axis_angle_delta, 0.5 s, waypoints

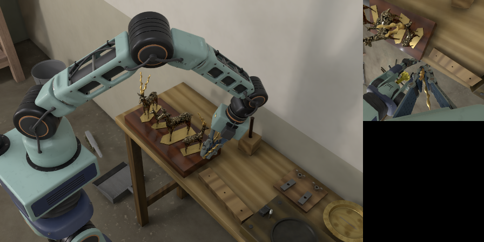R 409 -246 165, -22 33 -92, 51 -76 -40, 8. Base. Camera -243 -759 1081, 52 50 -69, 69 -72 0

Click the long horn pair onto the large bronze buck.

position: 2.2 16.3 6.9; rotation: 0.00 0.02 1.00 32.5; gripper: 0.0
base: 0.0 0.0 0.0
